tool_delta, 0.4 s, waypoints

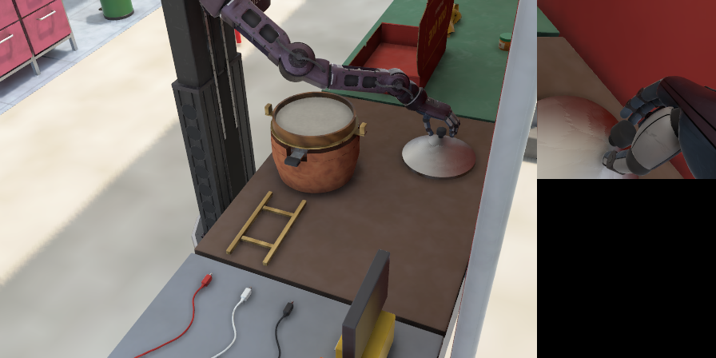R 394 925 1307, 19 98 -5, 96 -19 -21, 41, tips 13 13 104, 17 66 105, 4 66 105, -10 67 102, -23 68 91. Base. Camera 1015, -5 63 78, 100 9 0

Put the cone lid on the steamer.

R501500499501500499489t500506500i500495500m500495500r500495500l500494500 B500501500
